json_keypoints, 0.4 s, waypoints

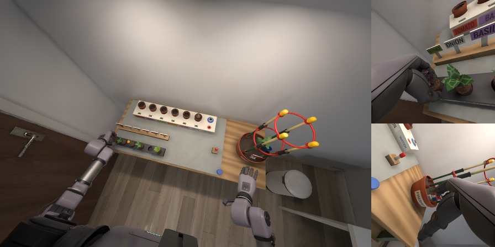R 281 -314 171, 24 -51 -83, 97 11 21, 96, tips 15 -12 123, 26 105 124, 5 106 125, -16 106 122, -40 102 103. L 338 563 63, 0 0 -100, -87 -50 0, 31, tips 15 -21 124, 22 -69 125, 5 -67 126, -13 -69 122, -33 -68 109. Base. Camera 217 14 924, 39 9 -92, 23 -97 0
{"right": {"points": [252.0, -252.7, 270.0, 224.4, -320.0, 158.4, 337.0, -307.3, 183.0], "thumb": [15.0, -12.1, 123.1], "index": [25.9, 105.4, 124.4], "middle": [5.0, 106.3, 125.3], "ring": [-16.1, 106.2, 121.7], "little": [-39.7, 102.0, 103.2]}, "left": {"points": [338.3, 563.3, 183.4, 316.2, 550.7, 63.4, 360.8, 576.3, 63.5], "thumb": [14.9, -21.4, 124.4], "index": [22.4, -68.9, 125.4], "middle": [5.0, -66.8, 125.9], "ring": [-12.7, -68.7, 121.8], "little": [-32.5, -68.3, 109.3]}, "base": [0.0, 0.0, 0.000]}

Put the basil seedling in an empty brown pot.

{"right": {"points": [252.0, -252.8, 270.2, 224.4, -320.2, 158.6, 337.0, -307.4, 183.3]}, "left": {"points": [338.2, 563.4, 183.7, 323.0, 554.8, 63.6, 353.8, 572.5, 63.7], "thumb": [14.9, -25.2, 124.6], "index": [22.2, -65.5, 125.6], "middle": [5.0, -62.5, 125.1], "ring": [-11.4, -59.5, 121.8], "little": [-30.9, -60.2, 109.3]}, "base": [-0.2, -0.2, 0.000]}
